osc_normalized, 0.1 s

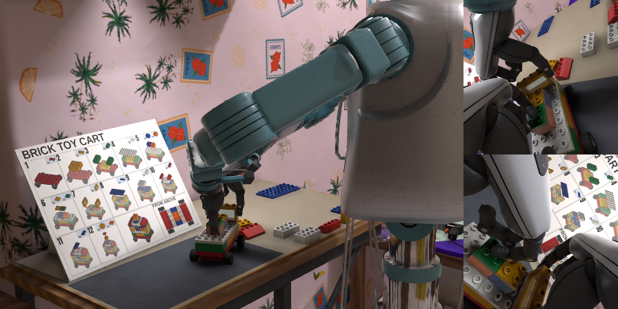R 417 70 100, 1 -16 -99, 100 6 0, 38, tips 15 11 124, 19 82 126, 6 45 62. L 396 166 89, 1 -2 -100, -42 91 -2, 28, tips 16 -17 107, 16 -76 107, 6 -44 74. Base. Camera -195 1429 585, 39 -89 -23, -92 -39 -2

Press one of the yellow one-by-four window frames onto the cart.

[-0.001, -0.005, -0.006, 0.000, 0.000, 0.000, 0.53, 0.000, 0.000, 0.000, 0.000, 0.000, 0.000, 0.000, 0.000, 0.000, 0.000, 0.000, 0.000, 0.000, 0.000, 0.000, 0.42, 0.000, 0.000, 0.000, 0.000, 0.000, 0.000, 0.000, 0.000, 0.000, 0.000, 0.000, 0.000]
